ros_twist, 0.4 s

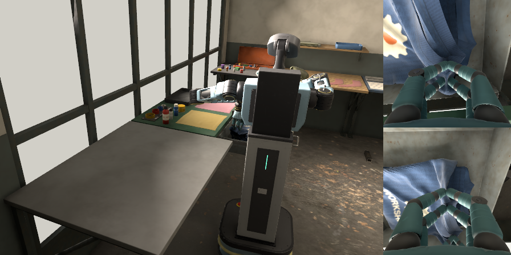R 361 21 729, 0 0 -100, -99 12 0, 0, tips 19 -8 129, 19 6 128, -19 6 128, -19 -8 129. L 369 206 700, 1 -1 -100, -95 30 -2, 0, tips 19 6 128, 19 -3 127, -19 -10 129, -19 7 129. Base. Camera -1498 42 1512, 88 23 -40, 27 -96 3

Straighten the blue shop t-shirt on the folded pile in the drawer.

right_twist: {linear: {x: -0.040, y: 0.009, z: -0.041}, angular: {x: 0.01, y: 0.02, z: 0.02}}
right_gripper: {position: 0.000}
right_thumb: {thumb_x: 0.000, thumb_y: 0.000, thumb_z: 0.000}
right_index: {index_x: 0.000, index_y: 0.000, index_z: 0.000}
right_middle: {middle_x: 0.000, middle_y: 0.000, middle_z: 0.000}
right_ring: {ring_x: 0.000, ring_y: 0.000, ring_z: 0.000}
left_twist: {linear: {x: -0.033, y: -0.001, z: -0.053}, angular: {x: -0.01, y: -0.01, z: -0.19}}
left_gripper: {position: 0.000}
left_thumb: {thumb_x: 0.000, thumb_y: 0.000, thumb_z: 0.000}
left_index: {index_x: 0.000, index_y: 0.000, index_z: 0.000}
left_middle: {middle_x: 0.000, middle_y: 0.000, middle_z: 0.000}
left_ring: {ring_x: 0.000, ring_y: 0.000, ring_z: 0.000}
cmd_vel: {linear: {x: 0.000, y: 0.000}, angular: {z: 0.000}}
